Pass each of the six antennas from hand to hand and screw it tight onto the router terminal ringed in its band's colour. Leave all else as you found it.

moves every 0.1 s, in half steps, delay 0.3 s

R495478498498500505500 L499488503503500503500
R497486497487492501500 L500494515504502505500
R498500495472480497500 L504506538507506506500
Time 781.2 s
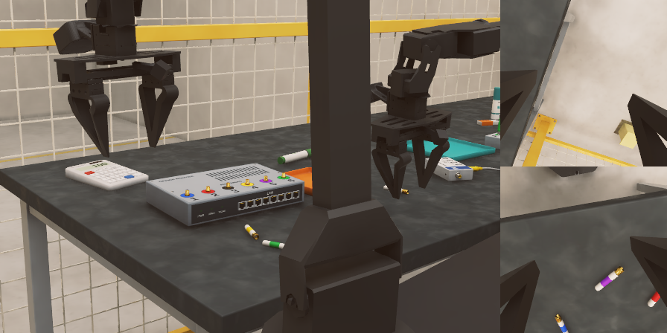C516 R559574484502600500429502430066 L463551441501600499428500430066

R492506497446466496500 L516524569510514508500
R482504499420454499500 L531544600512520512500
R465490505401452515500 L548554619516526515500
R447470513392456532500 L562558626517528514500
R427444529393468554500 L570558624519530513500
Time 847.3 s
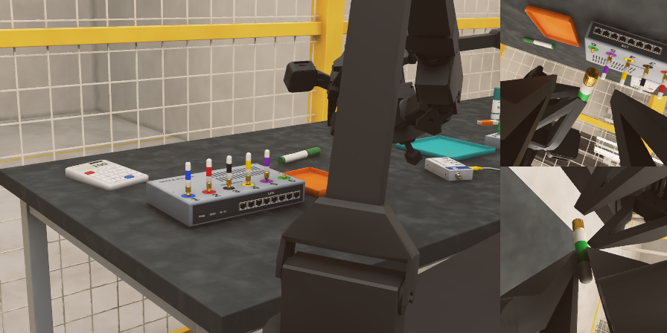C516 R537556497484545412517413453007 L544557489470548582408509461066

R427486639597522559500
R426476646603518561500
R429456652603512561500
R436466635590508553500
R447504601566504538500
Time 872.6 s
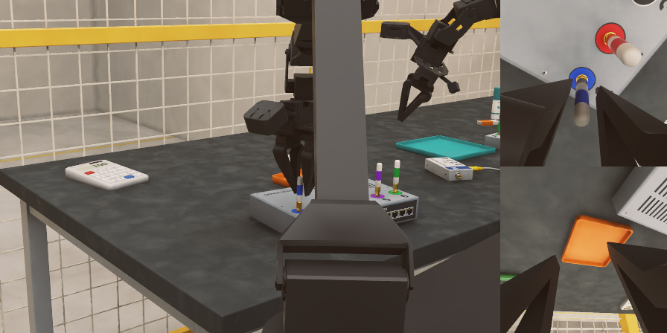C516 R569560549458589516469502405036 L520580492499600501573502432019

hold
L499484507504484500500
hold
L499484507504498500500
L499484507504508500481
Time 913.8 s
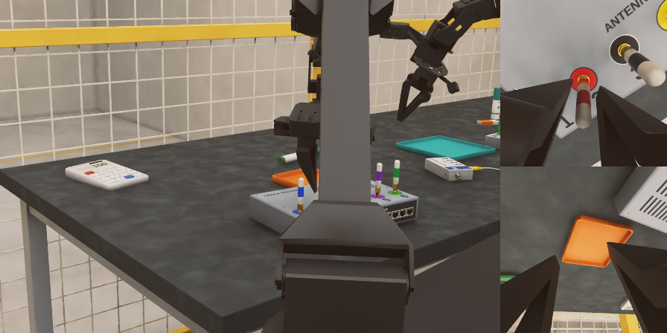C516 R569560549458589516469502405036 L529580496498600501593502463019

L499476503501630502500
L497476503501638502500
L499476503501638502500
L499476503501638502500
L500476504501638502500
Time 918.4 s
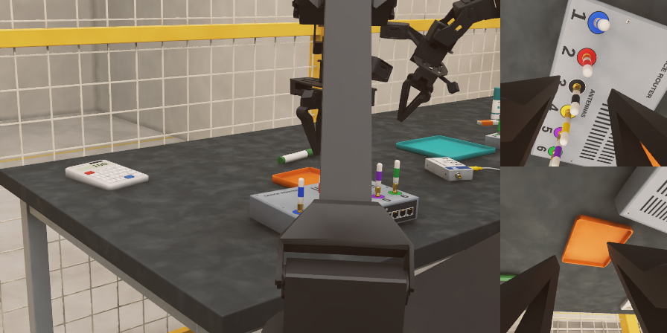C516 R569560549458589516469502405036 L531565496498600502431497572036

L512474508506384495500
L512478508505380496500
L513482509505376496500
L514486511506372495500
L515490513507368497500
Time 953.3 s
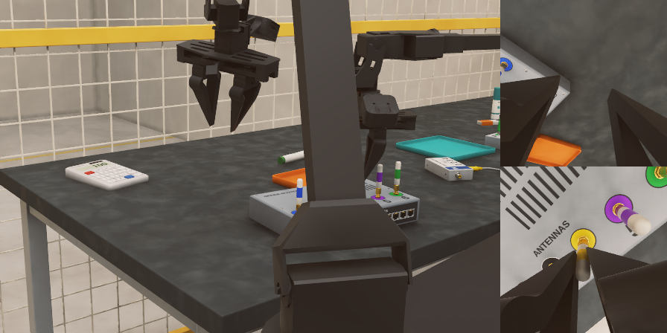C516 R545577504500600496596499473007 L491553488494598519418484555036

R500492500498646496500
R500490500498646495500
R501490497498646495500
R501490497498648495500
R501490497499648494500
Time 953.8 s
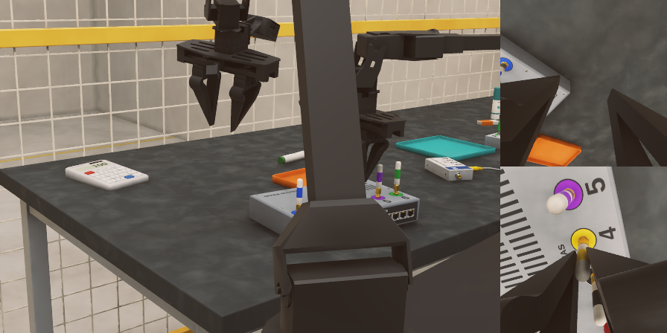C516 R545577504499600496520496402007 L491553488494598519418484555036

R503490497499646494500
R502490495498646495500
R502490495498646496500
R502490495498646496500
R501490493498646496500
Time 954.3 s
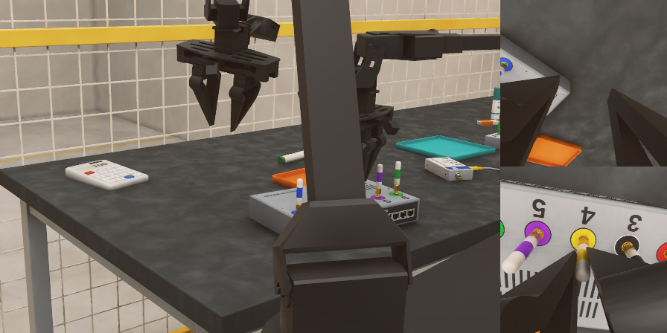C516 R545577505500600496421497439007 L491553488494598519418484555036

R501490493498646496500
R501490493498630496512
R499490494500546500500
R499490494500452504500
R498488495501382506500
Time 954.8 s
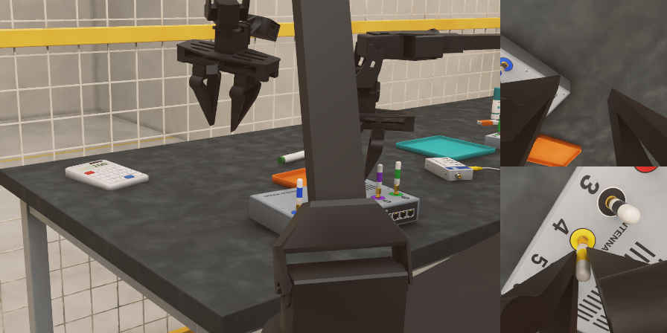C516 R545577505500600496409501542013 L491553488494598519418484555036

R497488497502358508500
R497488497502354508500
R494484496500354509500
R496484495500352509500
R497484497500352509500
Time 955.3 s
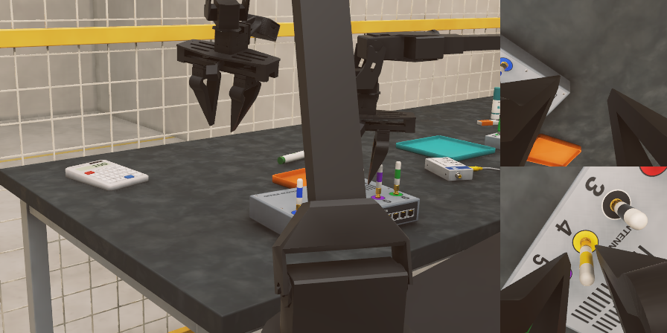C516 R546578504501600496401500487019 L491553488494598520418484555036

R495484498500352509500
R495484498500354509500
R495484498500354509500
R495484498500354509500
R495484498498352510500
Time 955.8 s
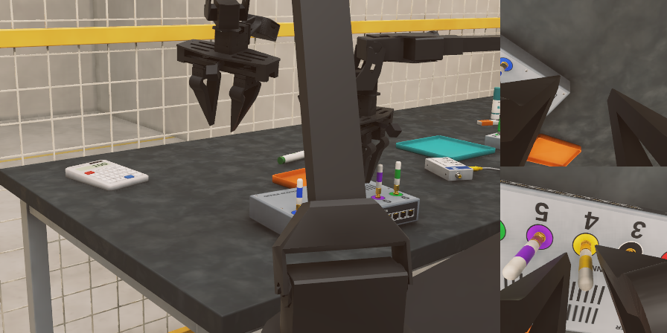C516 R546578504501600496478497403019 L491553488494598520418484555036

R495484498498352510500
R495484498498352510500
R495484498501354511500
R495484498501354511500
R495484498501354511500
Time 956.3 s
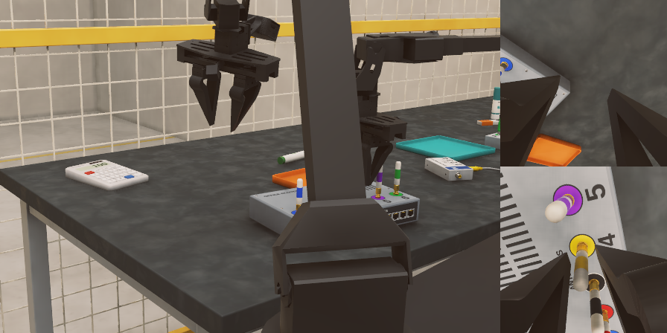C516 R546578504501600496577497437019 L491553488494598520418484555036

R495482498500352509500
R495482498500352509500
R495482498500352509500
R495482498500352509500
R495482498498352510500
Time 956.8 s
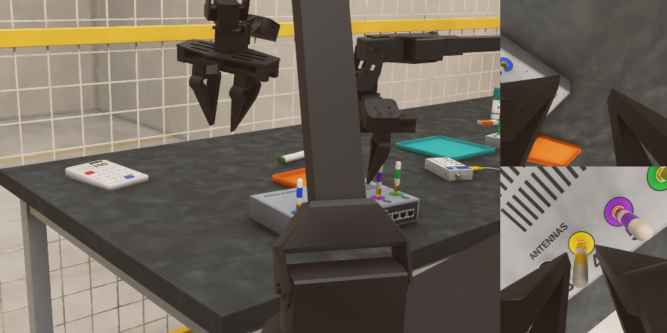C516 R546578504501600496591501541019 L491553488494598520418484555036

R495482498498362510500
R495482498500402509500
hold
hold
R496482500500496504500
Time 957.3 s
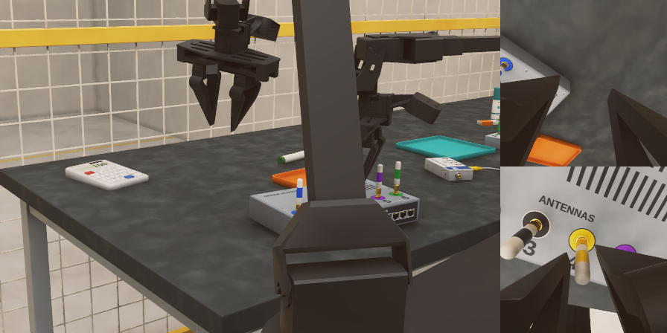C516 R546578504501600496512504599019 L491553488494598520418484555036

hold
hold
R496482500499524503481
R496482500499550503500
R496482500498570501500
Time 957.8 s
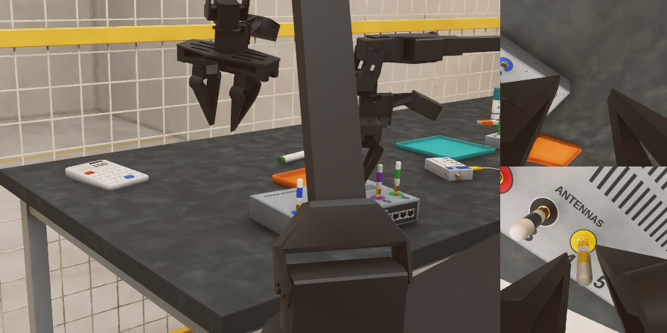C516 R546578504501600496505504600019 L491553488494598520418484555036

R496482500500578500500
R496482500500598500500
R496482500499622498500
R496482502499640498500
R496482502499646498500
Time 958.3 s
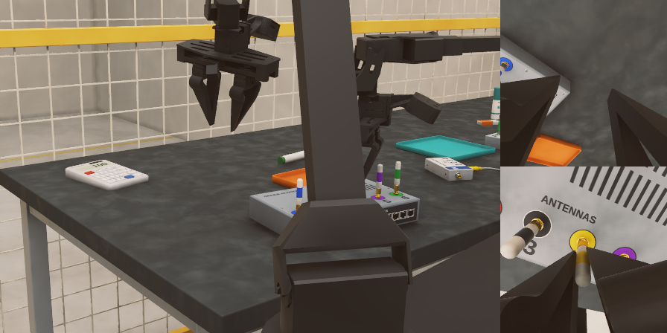C516 R546578504501600496551503586007 L491553488494598520418484555036

R496482502499648498500
R497482503501648497500
R499482503500646496500
R499482503500646496500
R499482503500646496500
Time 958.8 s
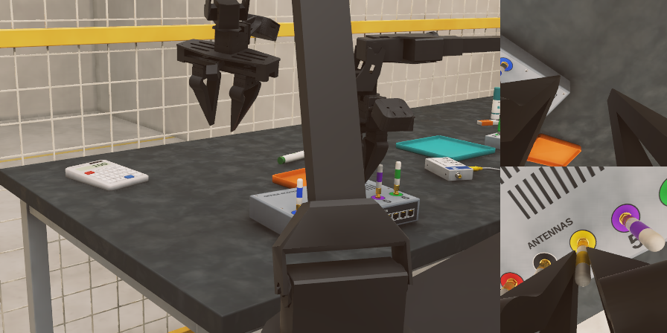C516 R545578504500600496600500495008 L491553488494598520418484555036

R499482503498648496500
R498482501499648498500
R498482501499648498500
R500482500498646496500
R500482500498646496500
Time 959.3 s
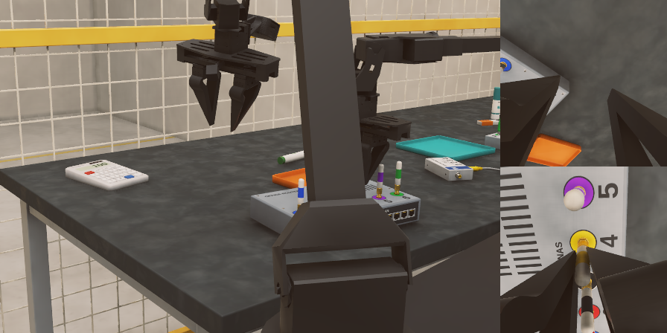C516 R545578504500600496550496414008 L491553488494598520418484555036

R500480500498646496500
R500480500500648496500
R499480498500648496500
R499480498499646498500
R497482497499646498500
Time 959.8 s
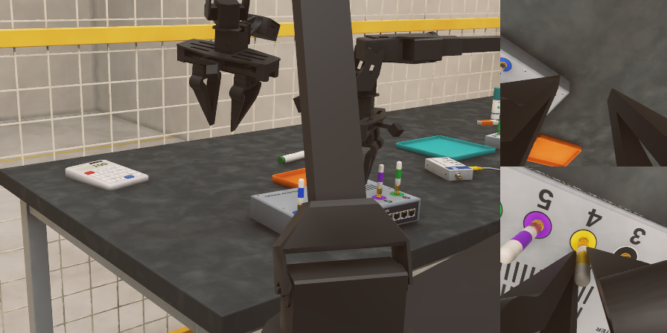C516 R545578505500600496436497423008 L491553488494598520418484555036

R497480497499646498500
R497480497499646498500
R496480495499630498511
R494480496499548503500
R494480496499454507500
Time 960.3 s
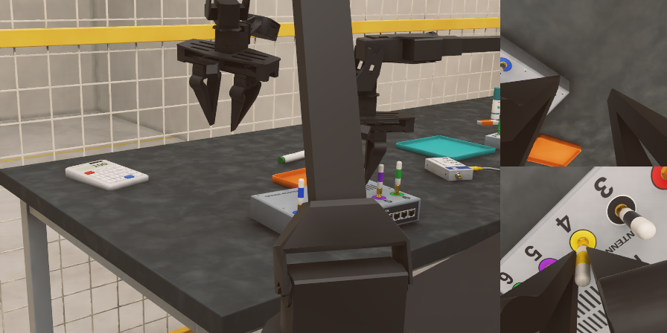C516 R546578505501600496403502523008 L491553488494598520418484555036

R494480496500384509500
R494480496501358511500
R494480496501354511500
R494480496499352512500
R494480496498352510500
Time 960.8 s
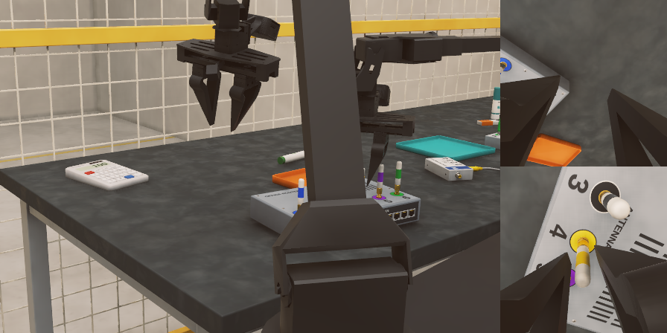C516 R546578505501600496400501499019 L491553488494598520418484555036

R494480496498352510500
R495480498500354509500
R495482498501354511500
R495482498499354512500
R494482496499352512500
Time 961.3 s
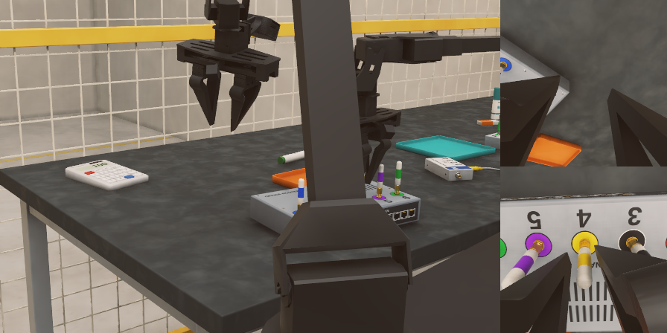C516 R546578504501600496457497410019 L491552488494598520418484555036

R497482497500352509500
R497480497500352509500
R497480497500352509500
R497480497498352510500
R495480498499354512500
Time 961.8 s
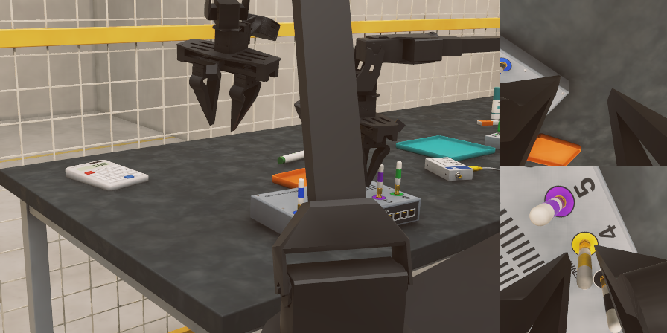C516 R546578505501600496552496415019 L491552488494598520418484555036

R495480498499354512500
R495480498499354512500
R497476499501352511500
R497476497500352509500
R497476497500360509500
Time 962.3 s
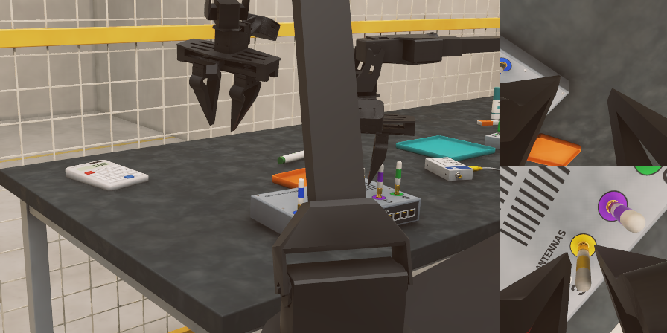C516 R546579505501600496598500520019 L491552488494598520418484555036

R497474497500402509500
hold
R494476496499484507500
R494474496
hold
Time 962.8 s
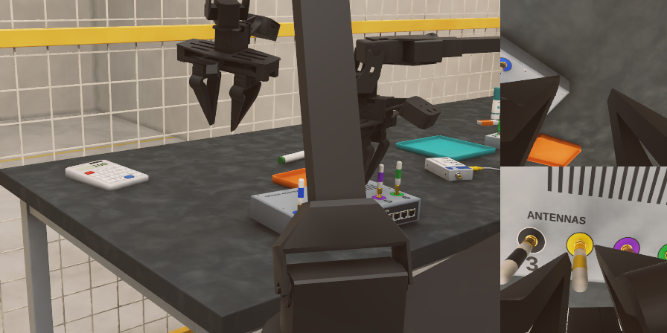C516 R546579505502600497550502586019 L491552488494598520418484555036

hold
R494474496499450507500
R494474496498408510500
R492474497498412510500
R492474497499452507500
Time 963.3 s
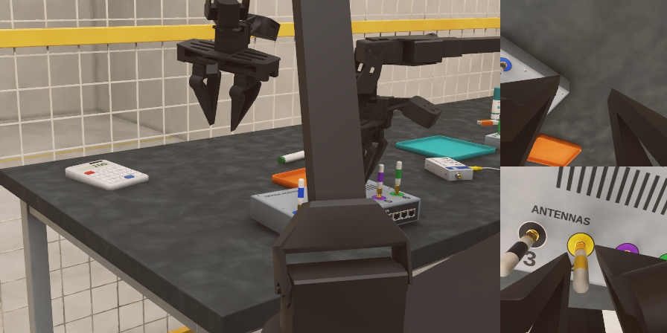C516 R546579505502600497543502590019 L491552488494598520418484555036

hold
hold
R493478499500548504481
R495478498499598503500
R495478498500636500500
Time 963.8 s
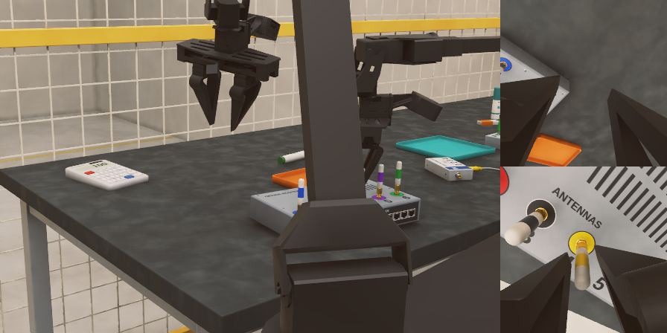C516 R546578504502600496507504600019 L491552488494598520418484555036

R495478498499644498500
R495476498499646498500
R495478498500646500500
R495478498500648500500
R495478498500646500500
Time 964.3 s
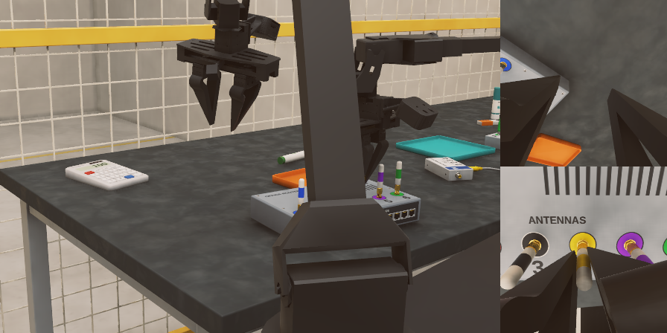C516 R546579504501600496581501558008 L491552488494598520418484555036

R496478500499646498500
R496478500499646498500
R496476500499648498500
R496476500499648498500
R496476500499646498500
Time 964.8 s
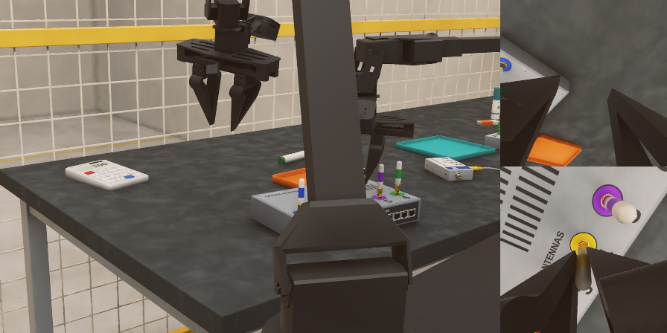C516 R546579504501600496588497453008 L491552488494598520418484555036

R496476500499646498500
R496476500499648498500
R495476498499648498500
R495476498499648498500
R495476498499646498500
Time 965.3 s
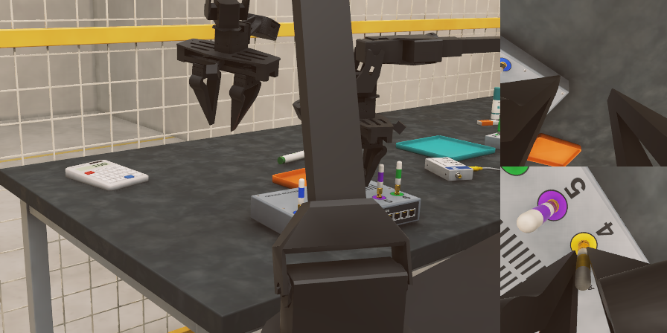C516 R546579504501600496498496400008 L491552488494598520418484555036

R496476495499646498500
R496476495499646498500
R497476497499646498500
R497476497499646498500
R497476497499648498500
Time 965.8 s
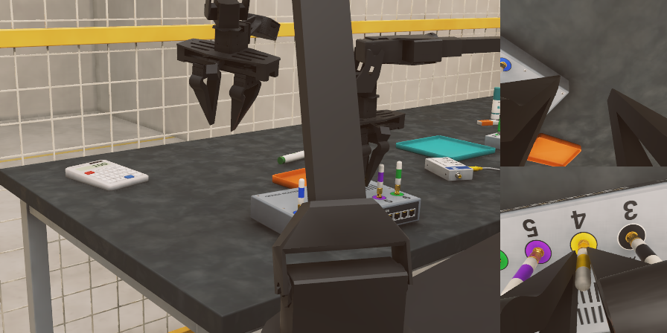C516 R546579504501600496409499458008 L491552488494598520418484555036

R497476497500632500511
R495476498499548503500
R495476498499452507500
R495476498500382509500
R495474498501358511500
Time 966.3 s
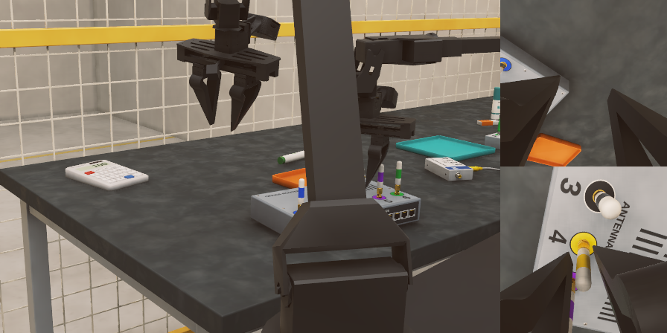C516 R546579504501600496411503546019 L491552488494598520418484555036

R495476498499354512500
R494476496499354512500
R494476496499354512500
R494476496499352512500
R494476496499352512500
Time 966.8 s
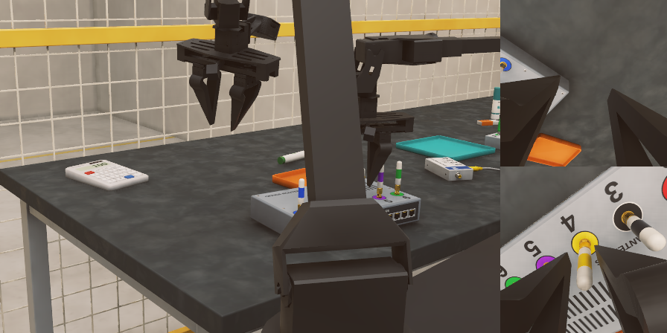C516 R546579505502600496410500456019 L491552488494598520418484555036

R494476496499352512500
R494476496499354512500
R494474496499352512500
R494474496499352512500
R494474496499352512500
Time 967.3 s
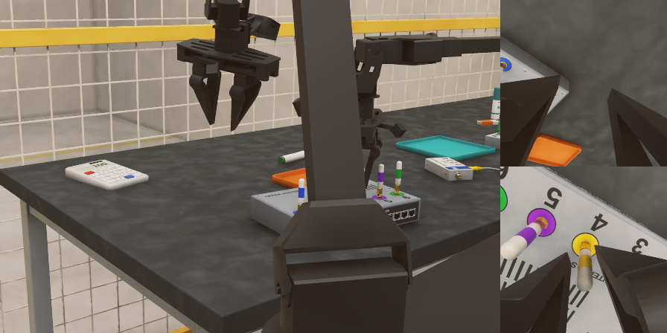C516 R546579505502600496510496401019 L491552488494598520418484555036

R494474496499352512500
R494474496499354512500
R494476496499354512500
R494476496499352512500
R494476496499352512500
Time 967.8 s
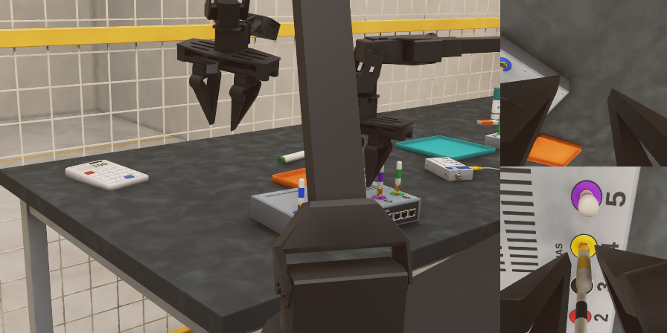C516 R546579505502600496589497455019 L491552488494598520418484555036

R494476496499352512500
R494476496499354512500
R494476496499354512500
R494476496499354512500
R494476496499360512500
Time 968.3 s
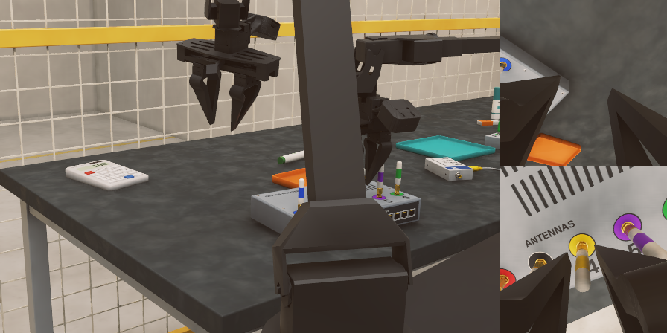C516 R546579505502600496580501560019 L491552488494598520418484555036

R494476496500402509500
R494476496499448507500
hold
hold
R494476496500548504481
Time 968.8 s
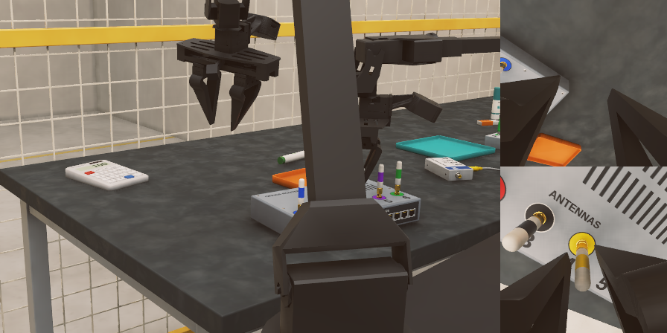C516 R546579505502600496506504600019 L491552488494598520418484555036

R497476497500598500500
R496476500502638499500
R496476500502646499500
R496476500502646499500
R496476500502648499500
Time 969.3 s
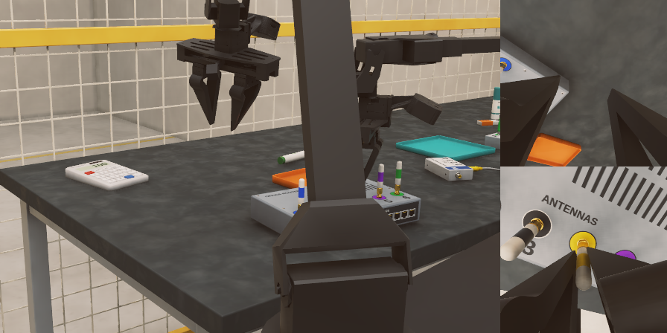C516 R546579504502600496558502581008 L491552488494598520418484555036

R496476500502648499500
R496476500501648497500
R496476500499646498500
R496476500499646498500
R496476500500646500500
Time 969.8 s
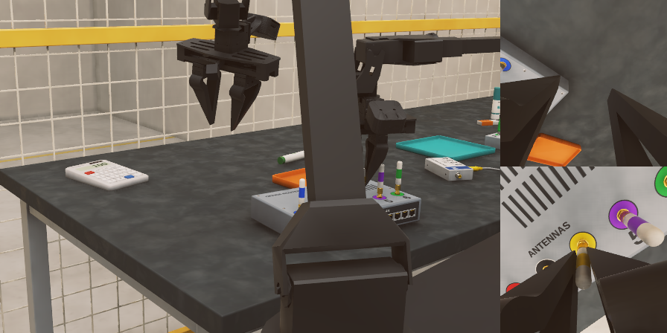C516 R546579504502600496600498495008 L491552488494598520418484555036

R496476500501648497500
R496476500501648497500
R497476497501646497500
R497476497502646499500
R497474497500646500500
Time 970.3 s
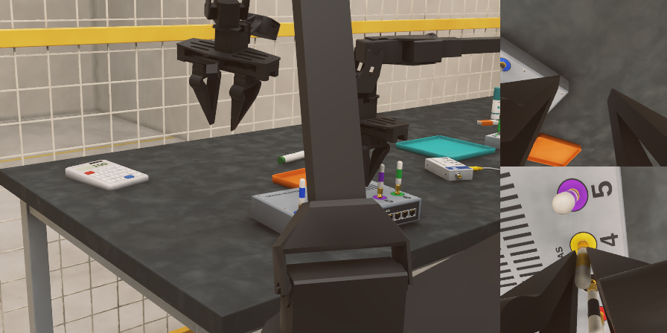C516 R546579504502600496540496409008 L491552488494598520418484555036

R497476497500648500500
R497476497500646500500
R497474497500646500500
R498474496500646500500
R498474496500646500500
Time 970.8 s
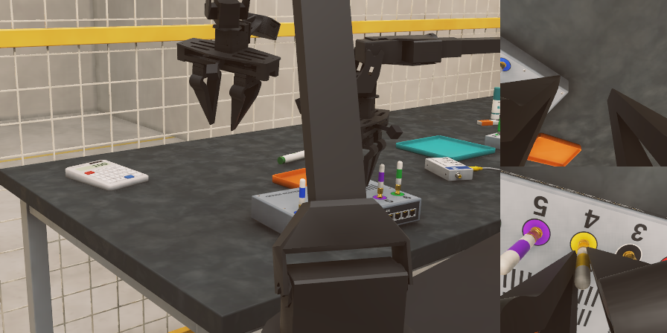C516 R546579505502600496436498423008 L491552488494598520418484555036

R497474497500646500500
R497474497500646500500
R497474497500630500511
R496474495499548503500
R496474495499454507500
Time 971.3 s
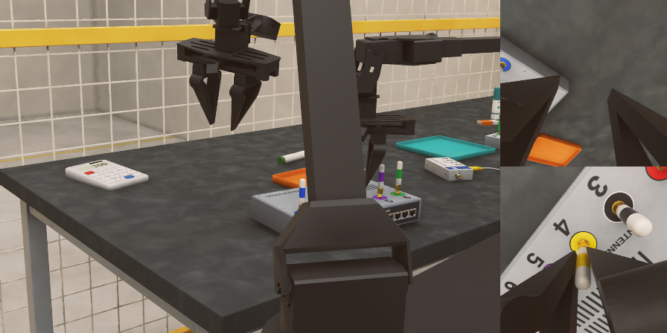C516 R546579505502600496406503533008 L491552488494598520418484555036

R496474495498384510500
R494474496498358510500
R496474495498354510500
R496476495498352510500
R494476496499352512500
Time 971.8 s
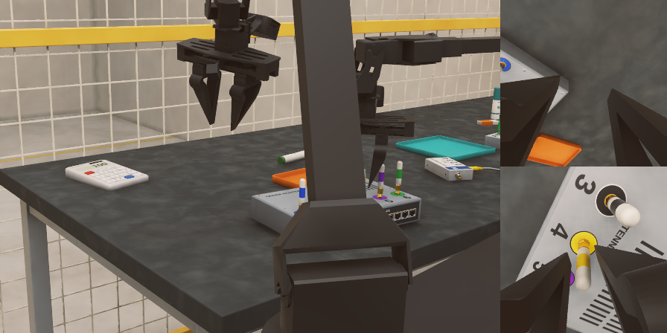C516 R546579505502600496401502488019 L491552488494598520418484555036

R494476496499352512500
R494476496499352512500
R494476496498352510500
R497476497498352510500
R495476498498354510500
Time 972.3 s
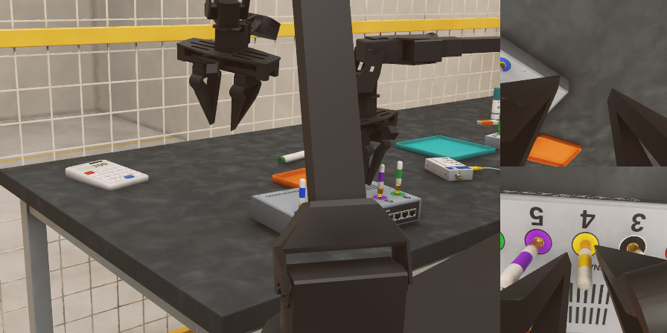C516 R546579505502600497457498410019 L491552488494598520418484555036

R494478496496354511500
R495478498496352511500
R495478498496352511500
R493478499499352512500
R493478499499354512500
